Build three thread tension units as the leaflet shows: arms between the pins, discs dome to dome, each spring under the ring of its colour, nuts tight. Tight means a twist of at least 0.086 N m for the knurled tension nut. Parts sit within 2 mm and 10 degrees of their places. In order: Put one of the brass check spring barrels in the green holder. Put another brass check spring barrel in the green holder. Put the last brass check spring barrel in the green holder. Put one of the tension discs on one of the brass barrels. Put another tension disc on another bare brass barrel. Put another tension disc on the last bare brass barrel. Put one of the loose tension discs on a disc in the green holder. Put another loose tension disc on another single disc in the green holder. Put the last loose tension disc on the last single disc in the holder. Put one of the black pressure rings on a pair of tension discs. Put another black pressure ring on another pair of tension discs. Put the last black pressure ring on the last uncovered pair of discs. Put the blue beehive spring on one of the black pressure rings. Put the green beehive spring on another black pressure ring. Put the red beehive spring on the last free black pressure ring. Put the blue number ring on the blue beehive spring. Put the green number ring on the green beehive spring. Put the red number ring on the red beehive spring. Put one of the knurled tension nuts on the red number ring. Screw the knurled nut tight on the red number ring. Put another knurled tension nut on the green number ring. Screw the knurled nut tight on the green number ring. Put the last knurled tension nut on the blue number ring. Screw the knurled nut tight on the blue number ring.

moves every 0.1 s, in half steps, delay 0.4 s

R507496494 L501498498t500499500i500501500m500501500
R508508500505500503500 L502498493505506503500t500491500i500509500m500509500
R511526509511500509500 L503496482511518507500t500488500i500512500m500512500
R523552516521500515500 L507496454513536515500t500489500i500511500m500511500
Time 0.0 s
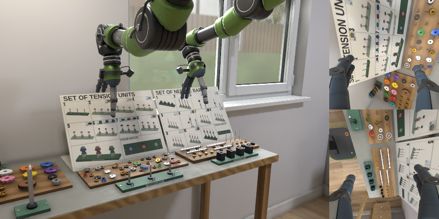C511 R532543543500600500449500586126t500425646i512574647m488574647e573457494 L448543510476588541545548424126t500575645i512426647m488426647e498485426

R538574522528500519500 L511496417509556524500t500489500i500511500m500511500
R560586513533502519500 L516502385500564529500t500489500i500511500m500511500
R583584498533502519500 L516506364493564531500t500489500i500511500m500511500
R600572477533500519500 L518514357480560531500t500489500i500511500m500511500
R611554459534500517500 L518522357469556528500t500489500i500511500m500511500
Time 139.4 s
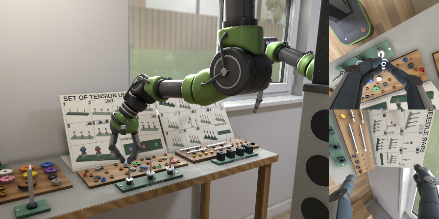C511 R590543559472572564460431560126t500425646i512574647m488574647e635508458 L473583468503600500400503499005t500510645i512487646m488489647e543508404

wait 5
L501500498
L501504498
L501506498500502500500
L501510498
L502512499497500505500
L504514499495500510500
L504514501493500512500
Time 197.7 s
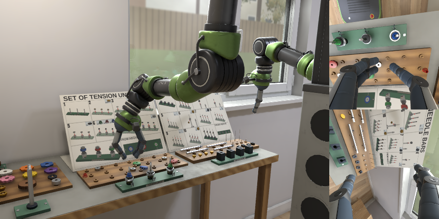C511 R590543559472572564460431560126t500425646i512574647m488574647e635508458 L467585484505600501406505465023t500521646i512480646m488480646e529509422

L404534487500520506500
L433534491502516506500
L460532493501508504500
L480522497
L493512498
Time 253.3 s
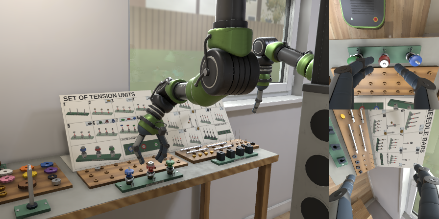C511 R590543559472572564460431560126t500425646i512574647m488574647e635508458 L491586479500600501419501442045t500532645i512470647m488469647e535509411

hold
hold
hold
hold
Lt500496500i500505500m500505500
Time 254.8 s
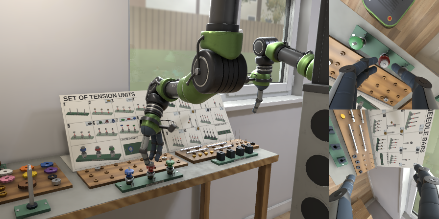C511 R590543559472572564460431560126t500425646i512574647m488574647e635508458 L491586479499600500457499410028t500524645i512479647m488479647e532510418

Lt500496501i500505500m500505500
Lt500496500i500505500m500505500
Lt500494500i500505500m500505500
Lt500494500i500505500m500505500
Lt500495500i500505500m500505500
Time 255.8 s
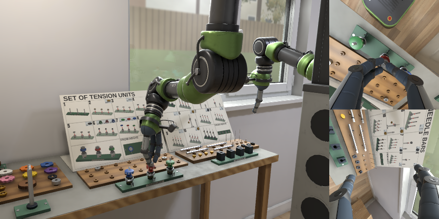C511 R590543559472572564460431560126t500425646i512574647m488574647e635508458 L491586479499600500457499410001t500510646i512492648m488492647e532510418

L500500500501508498500t500480488i500519491m500518491
L500500500502532499500
L502500499500570500500
L502500499500604500500
L500500500500626500500
L500500500500636500500
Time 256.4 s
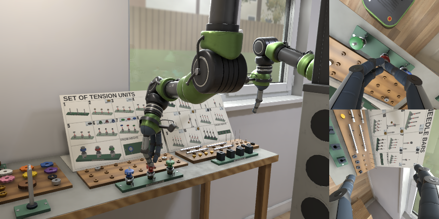C511 R590543559472572564460431560126t500425646i512574647m488574647e635508458 L491586479500600500454500411001t500510646i512492647m488492647e532510418

L500500500501638502500
L500500500502638501500
L500500500502638501500
L500500500502632501500
L502500499502622501500
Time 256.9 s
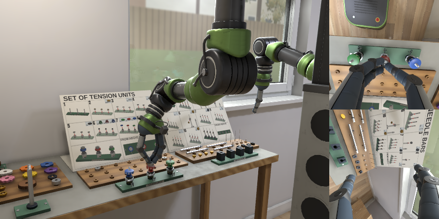C511 R590543559472572564460431560126t500425646i512574647m488574647e635508458 L491586479501600499406501465001t500510646i512492647m488493647e537509406

L500500500502610501500
L500500500502580501500
hold
L500500500502520501500
hold
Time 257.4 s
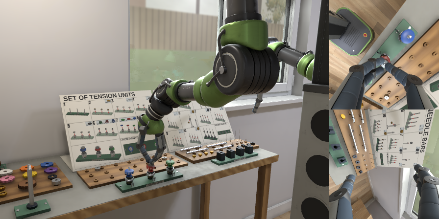C511 R590543559472572564460431560126t500425646i512574647m488574647e635508458 L491586479501600499415502552001t500510645i512492647m488493647e544507396

hold
hold
hold
Lt500480489i500517491m500516492
L501500502502492499500t500488494i500510495m500509495
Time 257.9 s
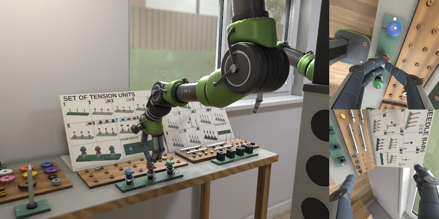C511 R590543559472572564460431560126t500425646i512574647m488574647e635508458 L491586479500600499433501574001t500510645i512492647m488493647e546507395

L501500502500466500500t500499498i500500498m500499498
L501500502500436500500t500504500i500495499m500494499
L501500502500406500500t500505501i500494500m500494500
L500498500501384502500t500505501i500494500m500494501
L500498500501370502500i500497501m500497501
L498498499501362504500i500499500m500499500
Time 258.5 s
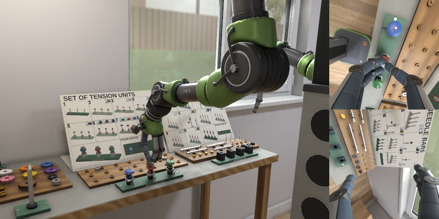C511 R590543559472572564460431560126t500425646i512574647m488574647e635508458 L491586479501600499423501564002t500510645i512491646m488491646e545507396

L498498499499360502500t500502500
L498498499499358502500t500501500i500501500
L498498501498358501500t500499500
L500498500498358501500t500499500
L499498498498374499500
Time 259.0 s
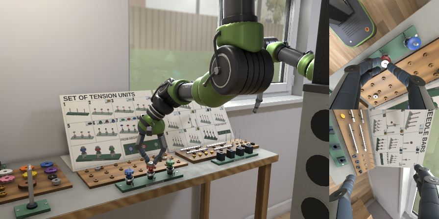C511 R590543559472572564460431560126t500425646i512574647m488574647e635508458 L491586479501600501401501484012t500515645i512486647m488486646e538509403

L501498498498414499500
hold
hold
hold
hold
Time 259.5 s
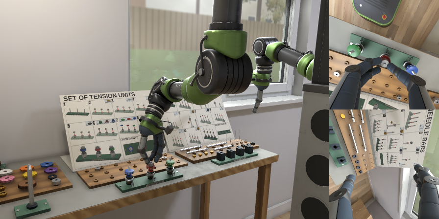C511 R590543559472572564460431560126t500425646i512574647m488574647e635508458 L490586479500600501446501416011t500515645i512487647m488486646e533510417

Lt500498500i500503500m500502500
L500498500500502500500t500495500i500505500m500504500
L500498500500506500500i500506500
L499498498500518500500t500495500i500506500m500504500
L501500498500552500500t500495500i500506500m500504500
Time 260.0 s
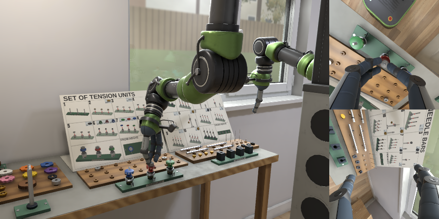C511 R590543559472572564460431560126t500425646i512574647m488574647e635508458 L491586479500600500457500410011t500515645i512487647m488486646e532510418

L501500498500588500500t500500499i500501500m500504501
L502500499500618500500t500500499i500501499m500504500
L501500498500632500500t500494498i500506498m500502499
L501500498501636502500t500486495i500512495m500507496
L499500498501638502500t500479490i500518492m500512493
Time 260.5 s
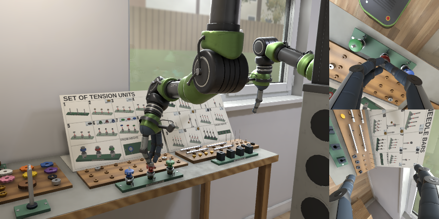C511 R590543559472572564460431560126t500425646i512574647m488574647e635508458 L491586479500600500438500422001t500511646i512492648m488492647e533510415

L501500498501638502500t500477488i500521490m500514493
L501500498502636501500
L501500498502626501500
L501500498502616501500
L499500498502596501500
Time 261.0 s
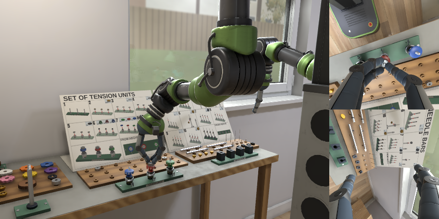C511 R590543559472572564460431560126t500425646i512574647m488574647e635508458 L491586479501600499400501503001t500510646i512491648m488493646e539508402

L498500499502562501500
hold
L498500501502512501500
hold
hold
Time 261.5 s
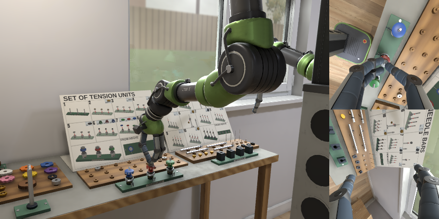C511 R590543559472572564460431560126t500425646i512574647m488574647e635508458 L491586479500600499429501570001t500510646i512491648m488493646e545507395

hold
L499500498500500500500
hold
hold
hold
hold
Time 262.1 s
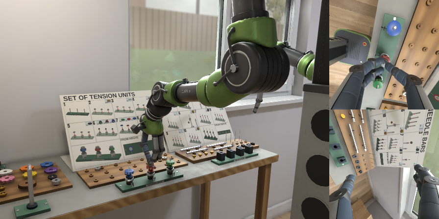C511 R590543559472572564460431560126t500425646i512574647m488574647e635508458 L491586479500600499433501574001t500510646i512491648m488493646e546507395

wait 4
Lt500479489i500519490m500513493
L498500501502492499500t500488494i500511494m500506496
L500500500502466499500t500499498i500500497m500497499
L500500500500434500500t500504500i500496499m500494501
L499498498500408500500t500505500i500496499m500493501
L500498500500384500500t500506501i500495500m500494501
L498498501501370502500i500498500m500497500
L499498502501362502500
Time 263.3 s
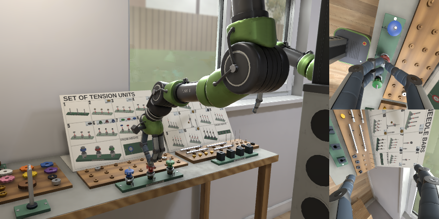C511 R590543559472572564460431560126t500425646i512574647m488574647e635508458 L491586479500600499426500568002t500510645i512490647m488492646e545507395

L498498501499360502500t500501500
L498498501499360502500t500499500m500501500
L500498500498358501500
L499498498498358501500
L501498498498374499500
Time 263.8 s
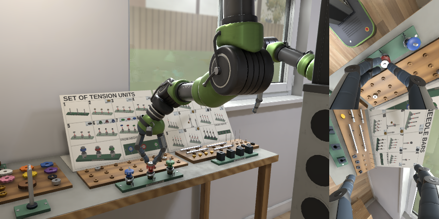C511 R590543559472572564460431560126t500425646i512574647m488574647e635508458 L491586479501600501400501493013t500516646i512486647m488486647e538509404

L501498498496414499500
L501498498
hold
hold
hold
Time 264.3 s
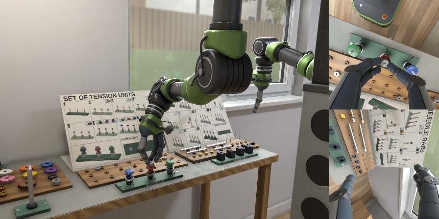C511 R590543559472572564460431560126t500425646i512574647m488574647e635508458 L490586479500600501446501416011t500515646i512486647m488487647e533510417

Lt500497500i500502500m500502500
L501498498502504499500t500495500i500505500m500505500
L501498498502508499500t500495500
L501500498502518499500t500495500i500505500m500505500
L501500498500550500500t500495500i500505500m500505500
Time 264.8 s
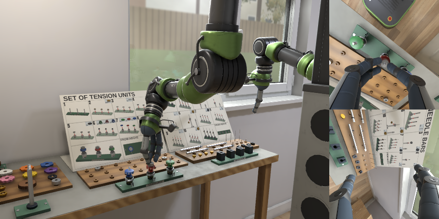C511 R590543559472572564460431560126t500425646i512574647m488574647e635508458 L490586479500600500457500410011t500515646i512487647m488487647e532510419

L502500499500588500500t500499500i500503500m500502500
L502500499500618500500t500492496i500506497m500505497
L501500498500628500500t500484491i500512494m500510494
L501500496500610500500t500478487i500517491m500514492
L503498495501584502500t500479488i500517491
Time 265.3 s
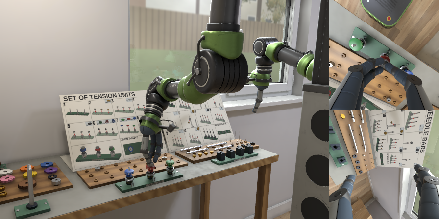C511 R590543559472572564460431560126t500425646i512574647m488574647e635508458 L490586479500600500444500417001t500510646i512491647m488492647e533510415

L503498495501562502500
L503498495501552502500
L503498495500548500500
L503498495500546500500
L503498495500546500500
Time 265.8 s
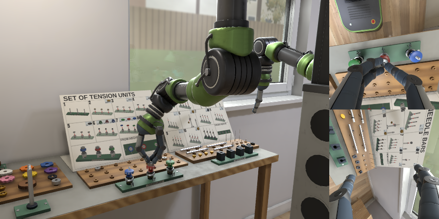C511 R590543559472572564460431560126t500425646i512574647m488574647e635508458 L490586479501600500403501476001t500509645i512489648m488494646e537509405

L503498497500546500500m500505497
L504498499500546500500t500481490
L504498499500546500500
L504498499500546500500
L504498499502550499500
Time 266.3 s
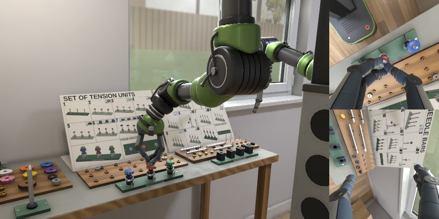C511 R590543559472572564460431560126t500425646i512574647m488574647e635508458 L490586479500600500400500508000t500508644i512489647m488502642e540508400

L506498500502564499500
L506498500502580499500
L507498502502582499500
L506498498502560499500i500508496
L500498500502532501500m500508497
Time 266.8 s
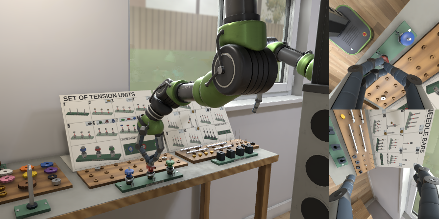C511 R590543559472572564460431560126t500425646i512574647m488574647e635508458 L490586478500600499408501540000t500508644i512492646m488501642e543507397

L501500498500494500500m500508497
L501500498
hold
Lt500488494i500506498m500506498
Lt500492496i500503499m500503499
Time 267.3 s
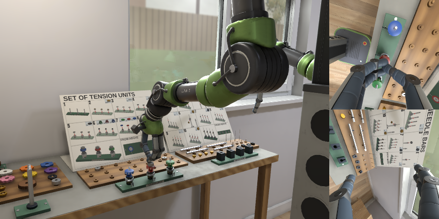C511 R590543559472572564460431560126t500425646i512574647m488574647e635508458 L491586479500600499431501573000t500504643i512499643m488499643e546507395

Lt500494498i500501500m500501500
L500498500t500498499i500498501m500498501
L498498501502494501500t500505501i500492502m500491502
L500500500502466501500t500510502i500488503m500487503
L500500500502436501500t500510502i500489502
L500500500501436502500t500509501
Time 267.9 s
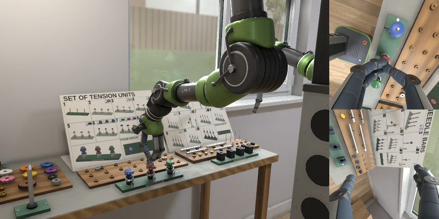C511 R590543559472572564460431560126t500425646i512574647m488574647e635508458 L491586479500600499427501568000t500505644i512498644m488499644e545507395

L498500501501456502500t500507501
Lt500503500
hold
Lt500499500
hold
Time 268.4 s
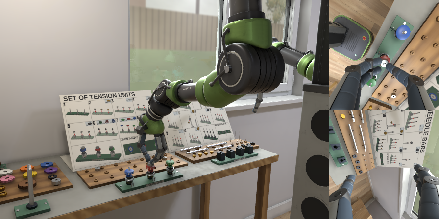C511 R590543559472572564460431560126t500425646i512574647m488574647e635508458 L491586479500600500411500546012t500515645i512486646m488486647e543507396

Lt500496500i500505500m500505500
Lt500496500
L501498498t500496500m500505500
Lt500496500i500505500m500505500
L501498498500502500500t500496500i500501500m500505500
L499500498500508500500t500496500m500505500
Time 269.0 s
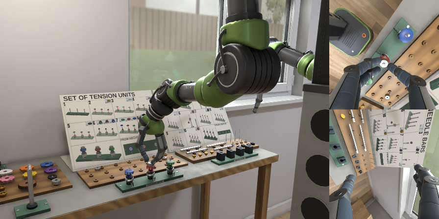C511 R590543559472572564460431560126t500425646i512574647m488574647e635508458 L490586479500600500409500541010t500515645i512487647m488487647e542507397

L499500498500510500500t500495500i500499499m500501499
L499500498500512500500t500495498i500506498m500505498
L501500498500510500500t500488493i500513495m500512494
Lt500481488i500519492m500518491
hold
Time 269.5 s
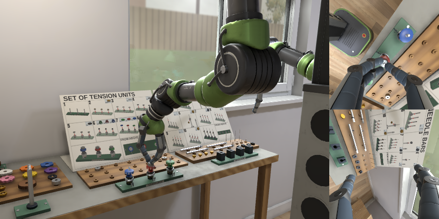C511 R590543559472572564460431560126t500425646i512574647m488574647e635508458 L491586479500600500410500543002t500510646i512490647m488492648e543507396

hold
hold
L499498498500512500500
L499498498500522500500
L499498498500528500500
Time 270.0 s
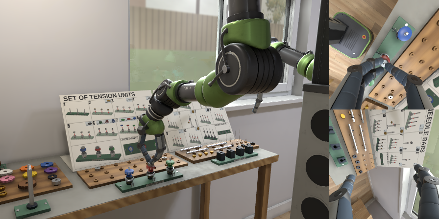C511 R590543559472572564460431560126t500425646i512574647m488574647e635508458 L491586479500600500412500547001t500510645i512490647m488493647e543507396

L499498498501526502500
hold
hold
L499498496502504499500
hold
hold
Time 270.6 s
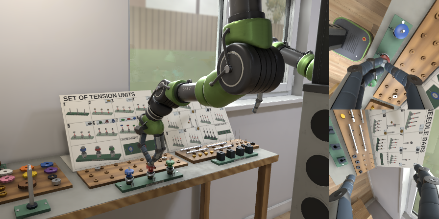C511 R590543559472572564460431560126t500425646i512574647m488574647e635508458 L491586479500600499419500559001t500509645i512489647m488493647e544507396

hold
hold
L499500498
hold
hold
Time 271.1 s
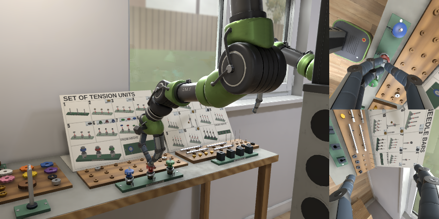C511 R590543559472572564460431560126t500425646i512574647m488574647e635508458 L491586479500600500421500561001t500509645i512489647m488494647e544507395

hold
Lt500482490i500518492m500515492
Lt500489495i500511495m500508496
Lt500500499i500502498m500498498
Lt500505501i500497500m500493500
Lt500506501i500497499m500492500
L501498498m500492501
Lm500497501
Lt500501500
Lm500501500
hold
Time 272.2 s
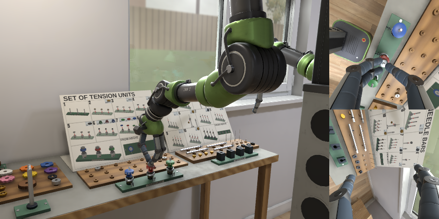C511 R590543559472572564460431560126t500425646i512574647m488574647e635508458 L490586479500600500421500561009t500513645i512487647m488488646e544507395

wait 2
L501500498500462500500
L501500498500424500500
L499498498498392501500
L498498501499380502500
L496498501499374502500
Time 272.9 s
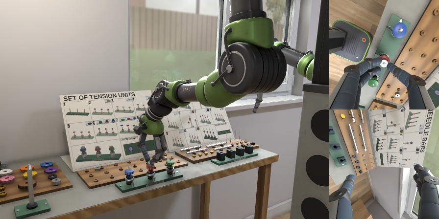C511 R590543559472572564460431560126t500425646i512574647m488574647e635508458 L491586479501600500416501554012t500515645i512486646m488486647e544507395

L498498501501372502500
L498498501501370502500
L500498500498370501500
L500498500498370501500
L501498498498374499500
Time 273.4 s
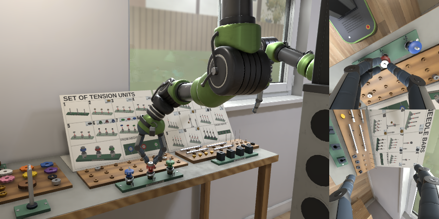C511 R590543559472572564460431560126t500425646i512574647m488574647e635508458 L491586479501600500401501483012t500515645i512486646m488486647e538509404

L501498498498406499500
hold
L501498498498478499500
hold
hold
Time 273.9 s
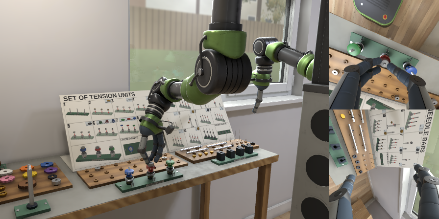C511 R590543559472572564460431560126t500425646i512574647m488574647e635508458 L491586479499600501449500414012t500515645i512486646m488486647e533510417

hold
Lt500495500i500504501m500506500
L500498500502502499500
L499498498502506499500t500495500i500504500
L499498498500516500500t500495500i500506500m500506500
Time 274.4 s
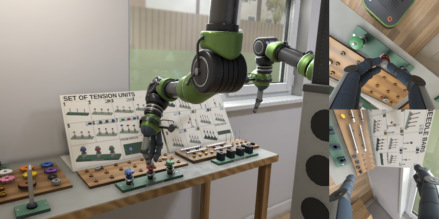C511 R590543559472572564460431560126t500425646i512574647m488574647e635508458 L491586479500600500457500410012t500515645i512486646m488486647e532510418

L499500498500552500500t500495500i500506500
L502500499500590500500t500499500m500501500
L502500499500618500500t500495498i500504498m500504498
L501500498500632500500t500487493i500510494m500510495
L501500498501636502500t500479488i500515491m500515492
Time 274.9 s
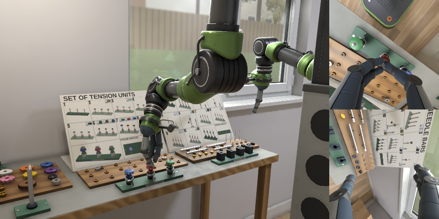C511 R590543559472572564460431560126t500425646i512574647m488574647e635508458 L490586479500600500444500417001t500510647i512491648m488493648e533510417

L501500496502638501500t500478488i500517491m500516492
L503500495502640501500
L505498494501638502500m500513493
L503498497502628501500
L504498499502616501500m500507496
